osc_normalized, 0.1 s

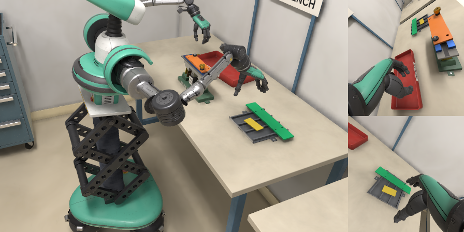R 494 -401 1071, 1 0 -100, 100 0 1, 96, tips 15 -12 123, 21 106 124, 4 106 125, -13 107 122, -28 104 102. L 594 211 1035, 1 0 -100, -43 90 -1, 35, tips 15 -22 125, 24 -72 125, 6 -72 126, -10 -41 66, -21 -39 59. Base. Camera -255 -1315 1750, 34 74 -58, 92 -40 2

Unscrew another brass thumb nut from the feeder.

[0.000, 0.000, 0.000, 0.000, 0.000, 0.000, -1.00, 0.000, 0.000, 0.000, 0.000, 0.000, 0.000, 0.000, 0.000, 0.000, 0.000, 0.000, 0.000, 0.000, 0.000, 0.000, -0.059, -0.118, 0.041, 0.005, -0.007, -0.116, 0.27, 0.000, 0.000, 0.000, 0.000, 0.000, 0.000, 0.000, 0.000, 0.000, 0.000, 0.000, 0.000, 0.000, 0.000, 0.000, 0.000, 0.000, 0.000]
